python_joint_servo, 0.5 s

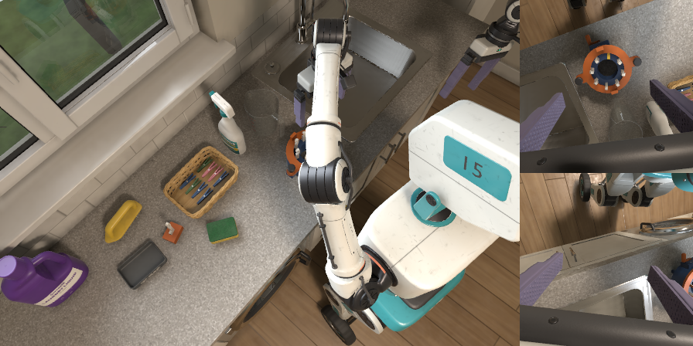R joints 46 99 -16 105 128 -113 32, 283 -414 236, -4 36 -93, 16 92 35, 128. L joints 148 -3 -127 54 -24 102 -136, 440 13 365, 0 0 -100, 0 100 0, 128. Torso joints 377. Base. Camera 39 439 1211, 37 -20 -91, -60 -79 -8
right.servo_j([0.808, 1.728, -0.279, 1.825, 2.233, -1.974, 0.564])
right.gripper.move(0.128)
left.servo_j([2.581, -0.056, -2.225, 0.945, -0.412, 1.774, -2.380])
left.gripper.move(0.128)
torso.move(0.377)
base.move(0.000, 0.000, 0.000)

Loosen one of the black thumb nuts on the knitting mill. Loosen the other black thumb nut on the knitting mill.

right.servo_j([1.165, 1.392, -0.614, 2.035, 2.132, -1.968, 0.666])
left.servo_j([2.582, -0.052, -2.227, 0.958, -0.412, 1.764, -2.378])
torso.move(0.380)
